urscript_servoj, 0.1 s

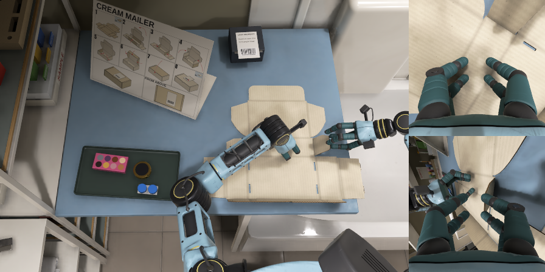R joints 56 42 -51 71 117 -78 103, 548 -142 940, -3 84 -54, 2 -54 -84, 21, tips 19 -23 131, 19 15 129, -19 15 129, -19 -22 131. L joints 59 18 -61 84 59 -81 87, 544 -4 886, 20 -31 -93, -85 -53 -1, 29, tips 18 23 131, 19 -23 131, -19 -23 132, -19 22 132. Torso joints 673. Base. Camera -14 242 2159, 41 2 -91, 5 -100 0
servoj([0.9709, 0.7295, -0.8969, 1.2318, 2.0439, -1.3622, 1.7978]) # right
rq_move(206) # right
set_thumb([0.019, -0.023, 0.131]) # right
set_index([0.019, 0.015, 0.129]) # right
set_middle([-0.019, 0.015, 0.129]) # right
set_ring([-0.019, -0.022, 0.131]) # right
servoj([1.0327, 0.3130, -1.0626, 1.4638, 1.0324, -1.4163, 1.5109]) # left
rq_move(188) # left
set_thumb([0.018, 0.023, 0.131]) # left
set_index([0.019, -0.023, 0.131]) # left
set_middle([-0.019, -0.023, 0.132]) # left
set_ring([-0.019, 0.022, 0.132]) # left
set_torso([0.673])
set_base([0.000, 0.000, 0.0000])

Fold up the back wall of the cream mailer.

servoj([1.0535, 0.6919, -0.9373, 1.1420, 1.9903, -1.4533, 1.8024]) # right
rq_move(199) # right
set_index([0.019, 0.019, 0.130]) # right
set_middle([-0.019, 0.019, 0.131]) # right
set_ring([-0.019, -0.023, 0.132]) # right
servoj([1.0153, 0.3116, -1.0685, 1.4483, 1.0290, -1.3928, 1.4998]) # left
rq_move(189) # left
set_index([0.019, -0.022, 0.132]) # left
set_middle([-0.019, -0.018, 0.132]) # left
set_ring([-0.019, 0.026, 0.133]) # left
set_torso([0.671])
